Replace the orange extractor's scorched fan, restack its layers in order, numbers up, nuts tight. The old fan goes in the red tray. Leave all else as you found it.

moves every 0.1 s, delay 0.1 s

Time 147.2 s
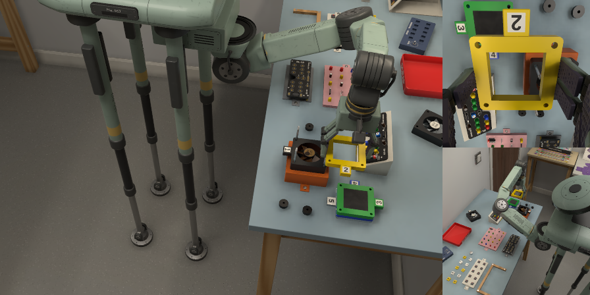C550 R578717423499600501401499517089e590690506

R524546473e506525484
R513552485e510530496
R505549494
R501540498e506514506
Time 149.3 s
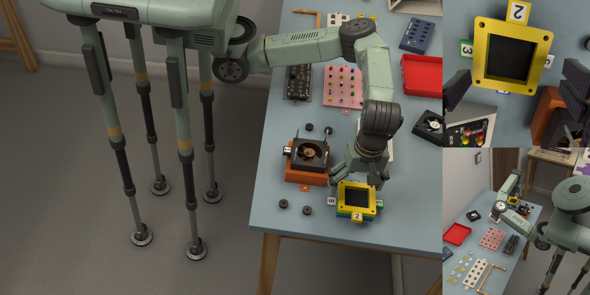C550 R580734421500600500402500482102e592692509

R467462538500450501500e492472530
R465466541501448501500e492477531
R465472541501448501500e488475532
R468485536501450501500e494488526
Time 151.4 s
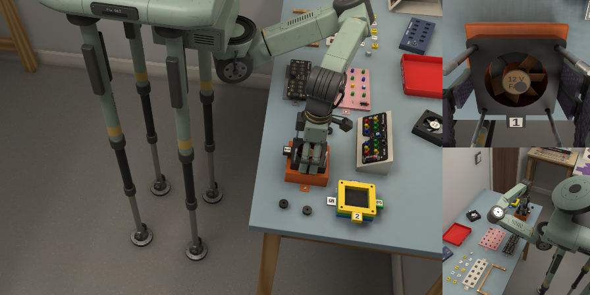C550 R558740445500600500483500401090e592689529

hold
R500500500500500500492
R500499500
R500489500
R500477500
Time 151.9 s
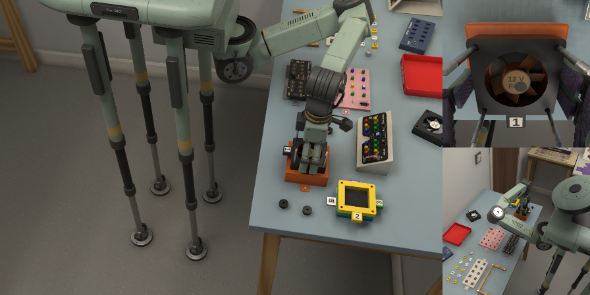C550 R559739445500600500483500401089e591688529

R500467500
R500462500
R500460500
R501463501500502500500
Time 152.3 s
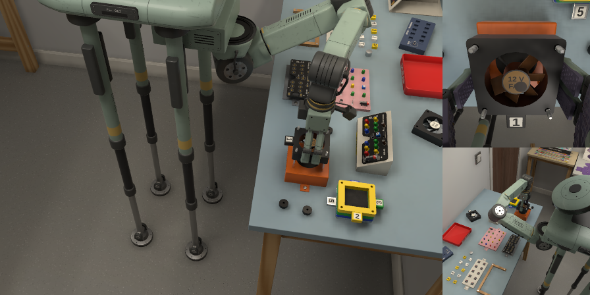C550 R559726445500600500483500401089e588682528

R508474507500514500500e502503501
R518485515500529500500e510519506
R529495524500537500500
R537499531500540500500e507522530
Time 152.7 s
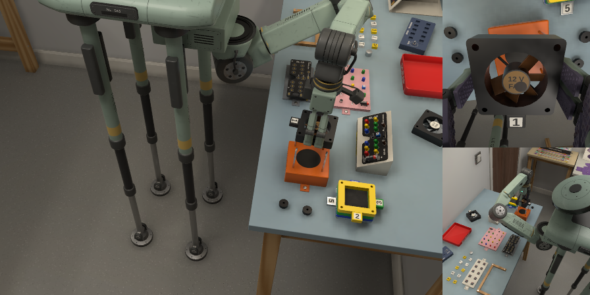C550 R563716449500600500457499410089e591687532

R543503536500540499500e499511543
R547504540501540499500e492503548
R549505542501541499500e488501549
R550507543501541500500e485501547
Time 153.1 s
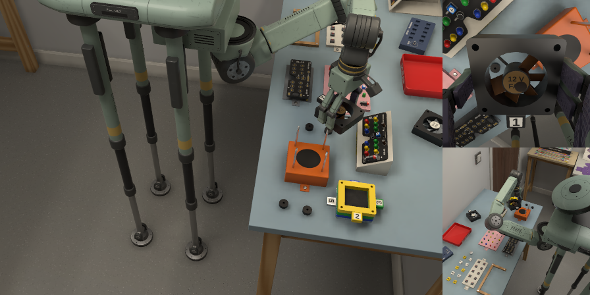C550 R582717465500600500415500448089e588691551

R549508542500540500500e484501542
R552508543500540499500e483501538
R552508543500540499500e484501532
R551509543500540499500e488506525
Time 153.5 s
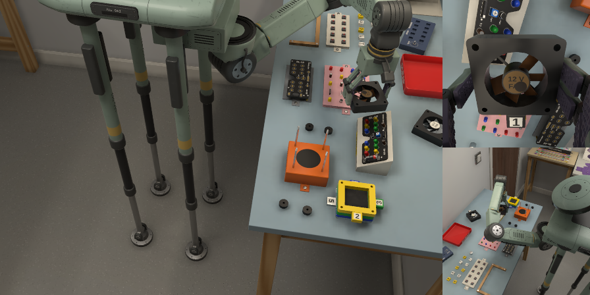C550 R603720483499600499400499503089e582692567

R551510543500540499500e490506521
R552511544501541499500e491504516
R551511543501541499500e494503511
R550512542500541499500e496503508
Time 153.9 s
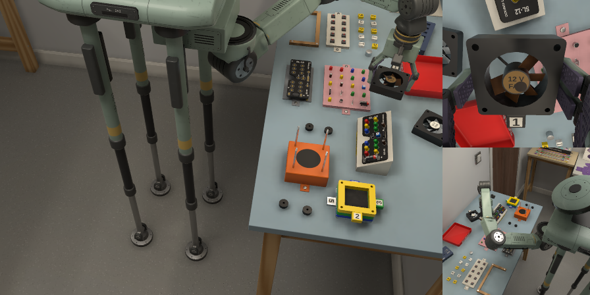C550 R624725502499600500418499557089e578695574

R549513540500540499500e499504504
R548513539500541499500e504509500
R544514535500541499500e504505497
R538514530501539499500e503502496
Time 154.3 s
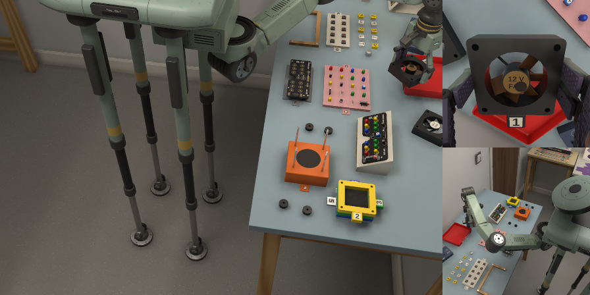C550 R644730519499600499463500593089e579697575

R528513522501535498500
R519511513500529499500
R509508505500518499500
R503502501
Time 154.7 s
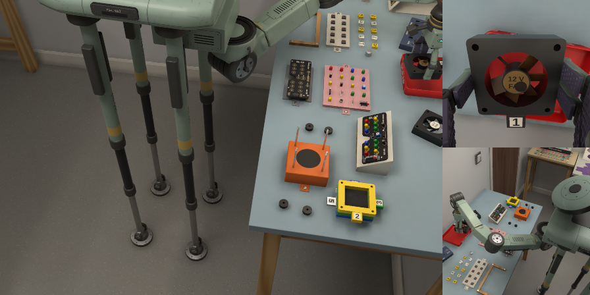C550 R654735528499600499508501600089e581700574

R500500499
hold
hold
hold
R508505509
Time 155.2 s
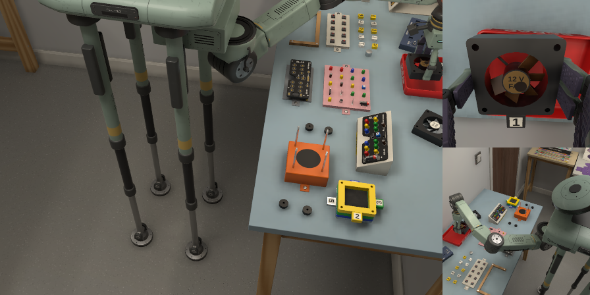C550 R654736527500600500511500599089e581700574

R516512517
R517522518
R513528513
R507529508
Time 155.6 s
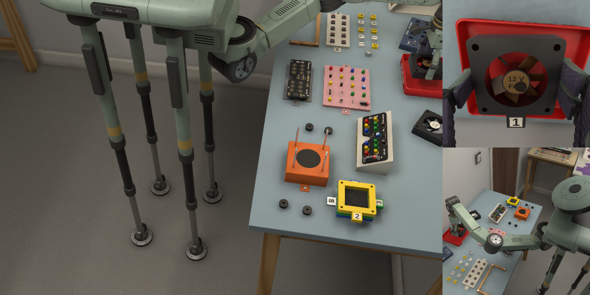C550 R660742533500600499511501599089e582704574

R502524503
R500513500
R500504499
hold
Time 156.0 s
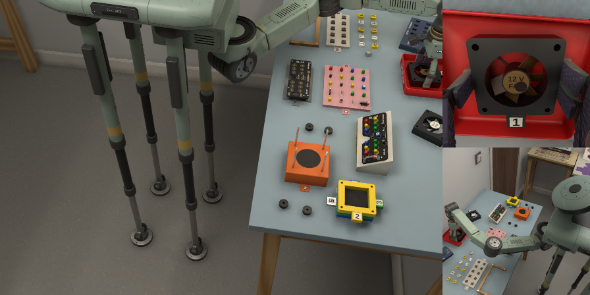C550 R661750535500600500511500599089e582707575

R500501500
R500501500500500500513
hold
R500501500
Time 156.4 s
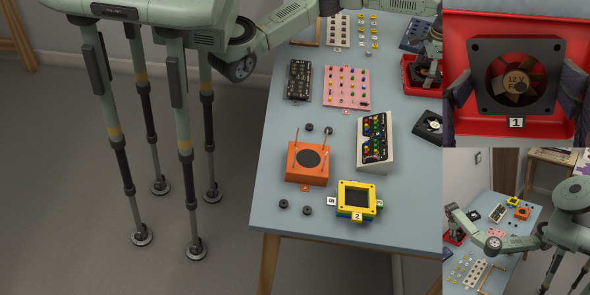C550 R661751534500600500511500599094e582708575

hold
hold
hold
R500498500
R500488500
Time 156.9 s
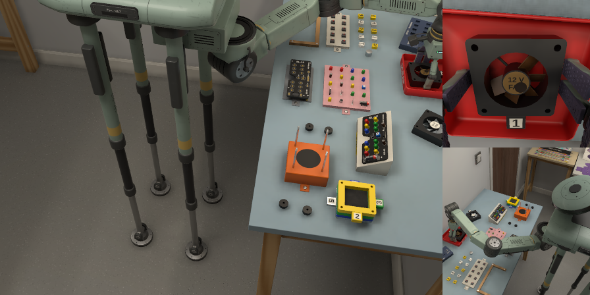C550 R661751534500600500511500599102e582707575

R499477497
R497473484500504500500
R495478469500510500500
R493484451500515500500
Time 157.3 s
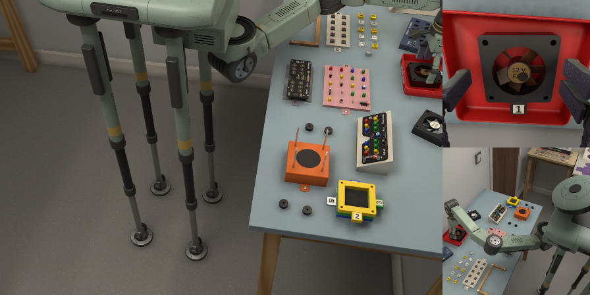C550 R660742530500600500515500599102e583703571

R491489439501518500500
R489493432501520500500
R489497431500521500500
R490502434499520500500
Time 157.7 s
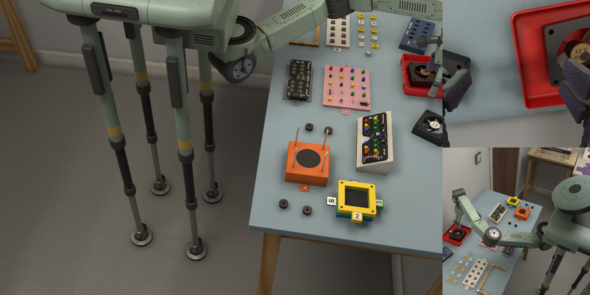C550 R656738501500600501544499590102e590701558

R490506438499518500500
R492510452500514500500
R495512470500509500500
R498509485499505500500
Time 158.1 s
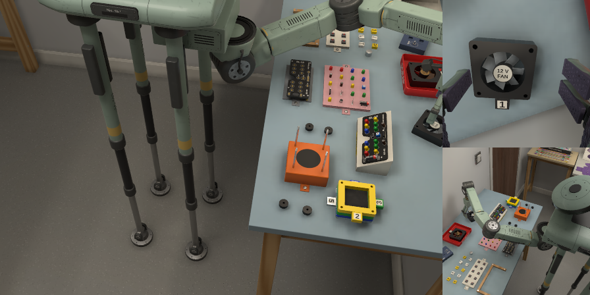C550 R653741482500600501561499579102e594702546

hold
hold
hold
hold
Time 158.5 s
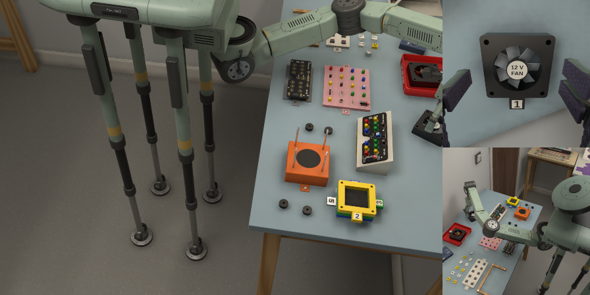C550 R652742479500600500563500578102e594703545

hold
hold
R501500501
hold
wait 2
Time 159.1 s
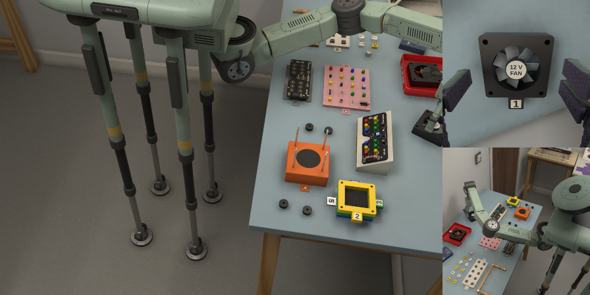C550 R653742480500600500563500578102e594703545

R501511499
R502521498
R502525499
R501518500500500500482
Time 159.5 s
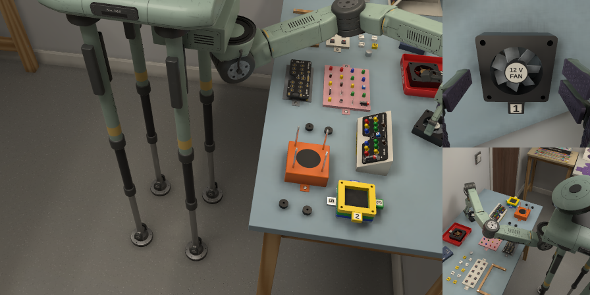C550 R653748479500600500563500578102e595706546

R500511500
hold
hold
hold
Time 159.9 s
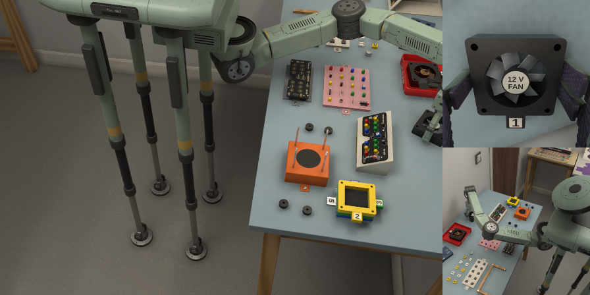C550 R653752479500600500563500578090e595708547

hold
R500499500500500500491
hold
R500497500
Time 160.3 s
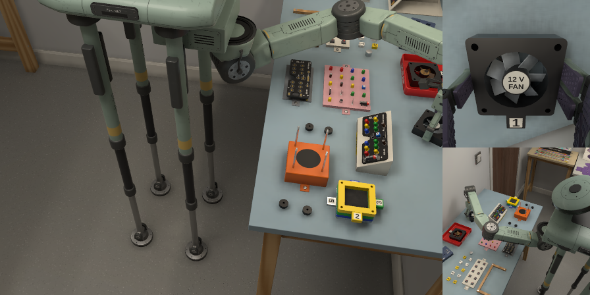C550 R653752479500600500563500578089e595708546

R500486500
R499473500500497500500
R493465498500485500500
R486464495500472500500
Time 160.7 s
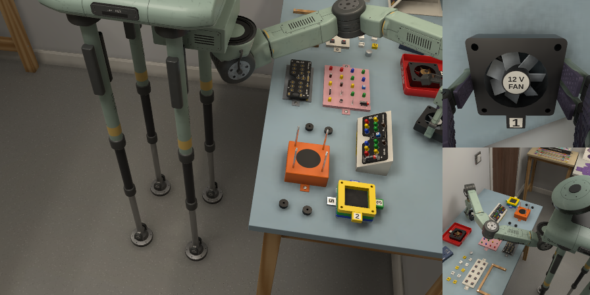C550 R653744479500600500560500580089e594703545

R477466492501462500500
R469472489500459500500
R463477487500457501500
R460481486500456501500
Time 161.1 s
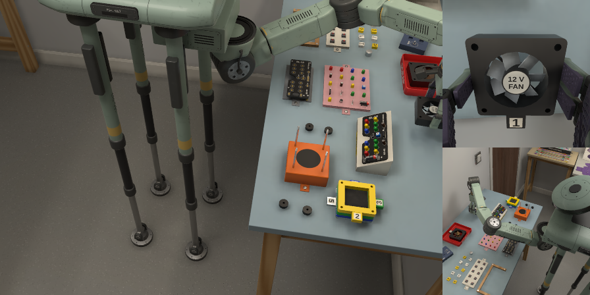C550 R642731475501600500509500600089e591694546

R457483484500456501500
R455484484499455500500
R454486484499456501500
R453488483499456501500e493486500
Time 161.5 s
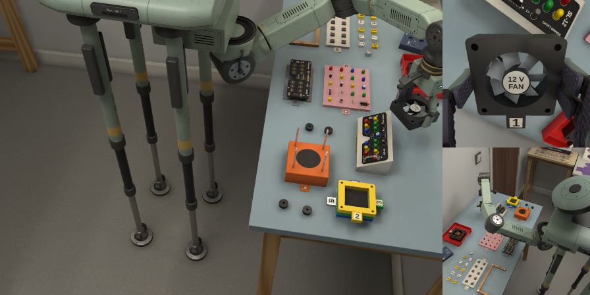C550 R624724469501600500447500585089e586685548

R453490483500457501500e499496497
R453491483500456501500e500497495
R452492483500455501500e500496493
R453492483500456501500e500496490
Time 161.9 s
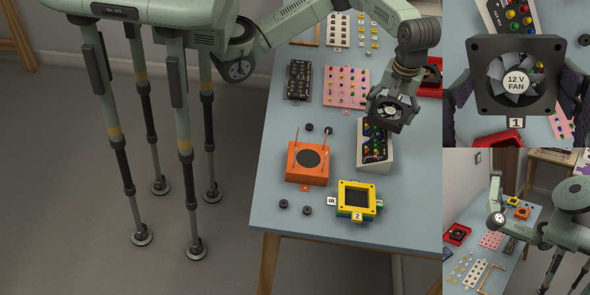C550 R605720462501600500407500538089e585682546

R452493483500456501500e501498488
R453494483500456500500e502498485
R455495483500456500500e503499483
R456497484499456500500e504500481
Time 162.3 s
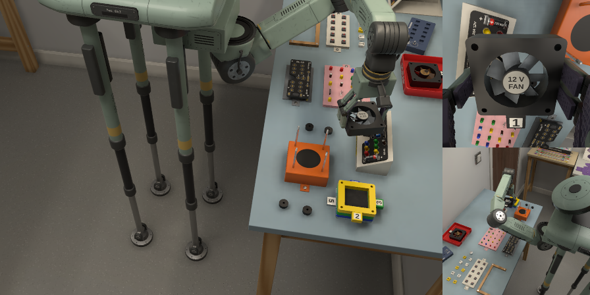C550 R583717454501600501405501467089e586681540

R457498485499455501500e504502480
R459499486500455501500e504501478
R462501486500456501500e503501478
R467504488500457500500e502500480
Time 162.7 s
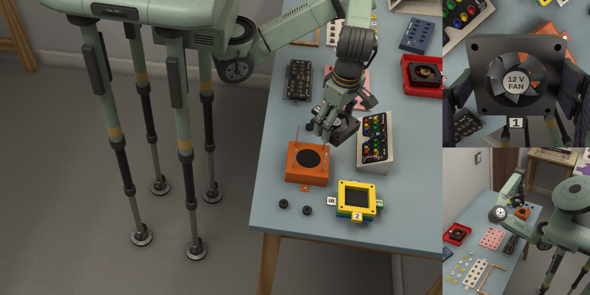C550 R568716448500600500437500422089e587681531

R477507492500463500500e504506485
R486507495499470500500e503505491
R494505498499483501500
hold
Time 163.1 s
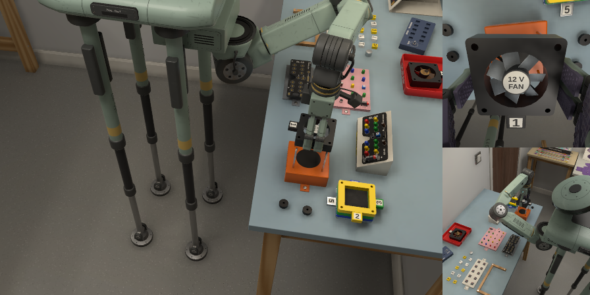C550 R559719445500600500483500402089e588682527

R500500500
hold
hold
R500502500
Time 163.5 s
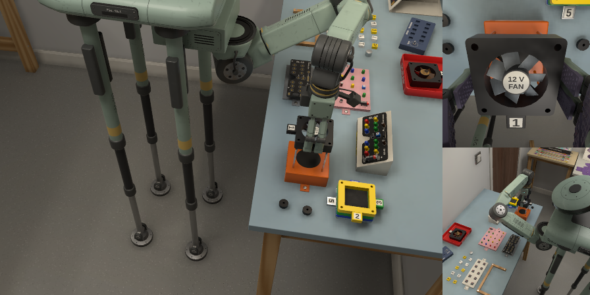C550 R559719445500600500483500401089e588682527

R500504500
R500505500
R500505500
R500505500
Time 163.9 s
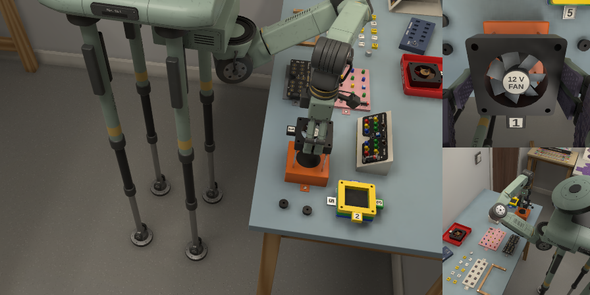C550 R559721445500600500483500401089e589683527

R500506500
R500506500
R500506500
R500505500
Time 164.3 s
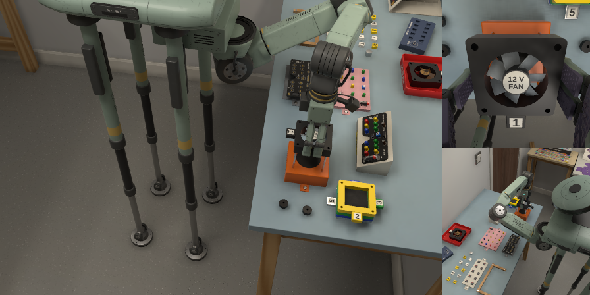C550 R559724445500600500483500401089e589684528

hold
hold
R500500500
hold
hold
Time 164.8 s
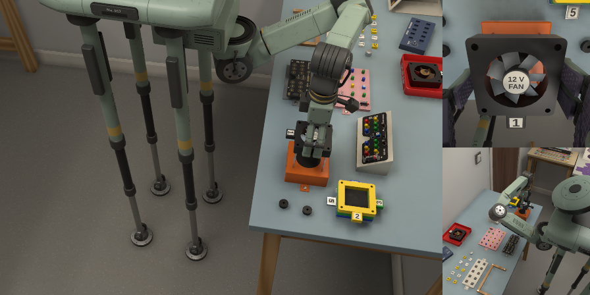C550 R559724445500600500483500401089e589684528

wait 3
R499501501
R498501501
hold
R500500499
R500500500
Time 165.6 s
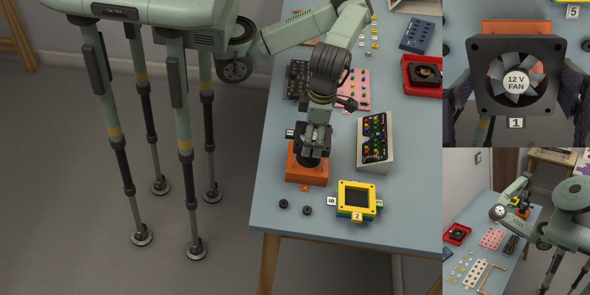C550 R558724445500600500483500401089e589684528

R501499501
R501499501
R501500500
R500501499
R500502500
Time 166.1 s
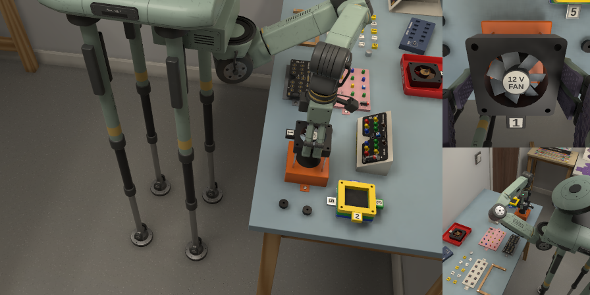C550 R559724445500600500483500401089e589684528

hold
hold
hold
R500510500
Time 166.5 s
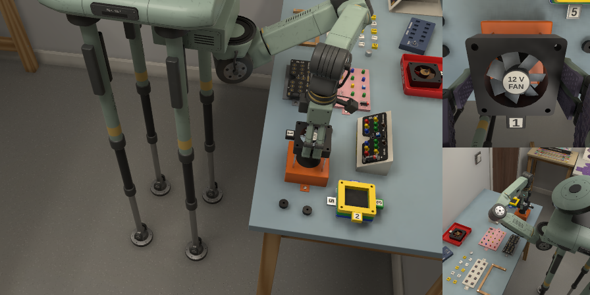C550 R558725445500600500483500401089e589684528

R500521500
R500527500
R499528500
R500525500
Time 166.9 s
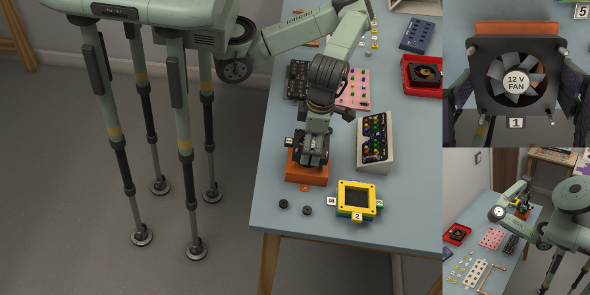C550 R558735445500600500483500401089e591688529

R500521500
R500512501
hold
R500500500
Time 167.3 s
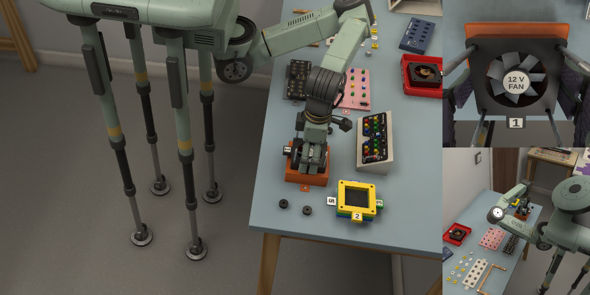C550 R558741445500600500483500401089e592690529

hold
R500500500500500500513
hold
hold
hold
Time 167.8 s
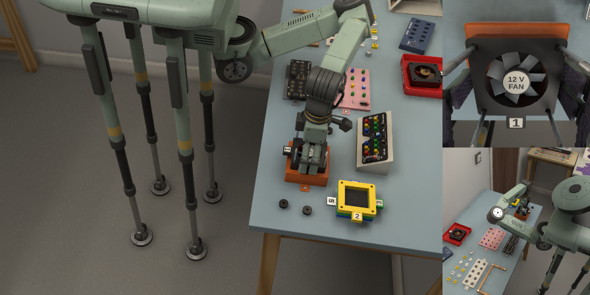C550 R558741445500600500483500401100e592690529

hold
hold
R500498500
R500487500
R500474500e496491498
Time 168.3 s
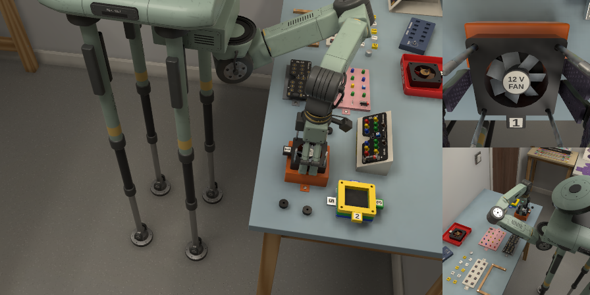C550 R558740445500600500483500401102e591689529

R500463500e494487497
R501458499500502500500e493486495
R505460495500512500500e495491489
R510468488501525500500e500501481
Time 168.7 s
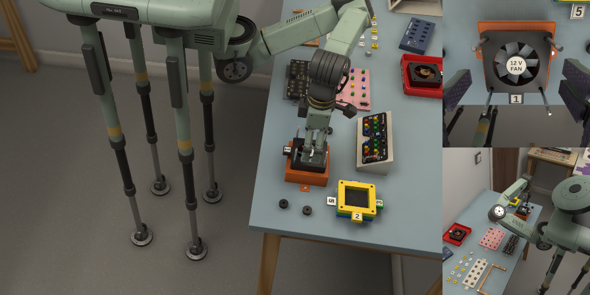C550 R559724445500600500480500402102e589684527

R522486474501540500500e507516469
R532504462500552500500e511528460
R539520456500557499500e511535459
R540529455500557499500e506531462
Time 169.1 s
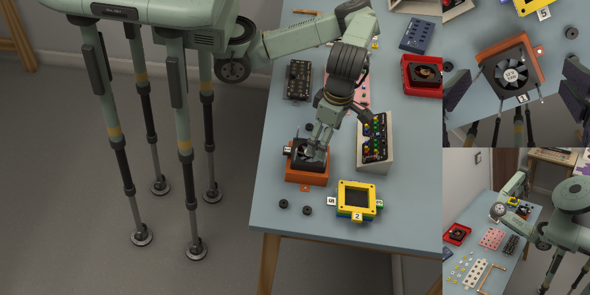C550 R571721431499600500420499439102e593694512

R536535459500553499500e499511475
R532536463499551499500e497504481
R523530475499540499500e499507487
R513523486499528499500
